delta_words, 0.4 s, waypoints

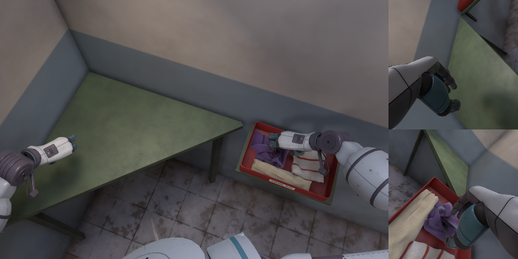R 345 1211 490, 0 98 18, -92 -7 39, 57, tips 21 19 153, 30 97 155, 5 96 155. L -480 1114 450, -27 87 42, -84 0 -54, 28, tips 21 -34 153, 30 -82 154, 6 -82 154. Base. Camera 1286, 0 90 43, 100 0 0

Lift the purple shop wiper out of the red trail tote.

R down 44 tipaway 0 open 1t500499500i500500500m500500500 L right 0 close 1t500500500i500500500m500500500 B500500500
